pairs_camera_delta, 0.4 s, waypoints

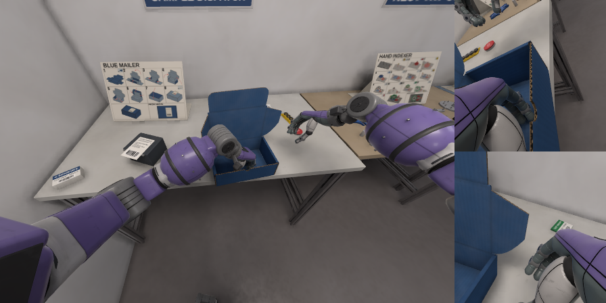R 262 -64 592, -40 68 62, -20 -73 66, 40, tips 15 19 124, 21 74 125, 4 75 126, -12 75 122. L 63 81 609, -8 72 69, -82 34 -46, 55, tips 15 -11 124, 21 -79 126, 4 -83 126, -13 -83 122. Base. Head 12 47. Camera 1381, 0 -68 -73

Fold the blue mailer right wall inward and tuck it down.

R: position x=-25 y=-44 z=+41 rotation rx=+0.1 ry=-1.9 rz=+12.6 grip=+1 thumb thumb_x=+0 thumb_y=+0 thumb_z=+0 index index_x=+0 index_y=+1 index_z=+0 middle middle_x=+0 middle_y=+0 middle_z=+0 ring ring_x=+0 ring_y=+0 ring_z=+0 | L: position x=-2 y=+12 z=+9 rotation rx=-1.3 ry=-1.3 rz=+1.3 grip=+10 thumb thumb_x=+0 thumb_y=+0 thumb_z=+0 index index_x=+1 index_y=-14 index_z=-1 middle middle_x=+0 middle_y=-5 middle_z=+1 ring ring_x=+0 ring_y=+0 ring_z=+0 | base forward=+0 left=+0 turn_left=+0.0 | head pan=-0.5 tilt=-0.1
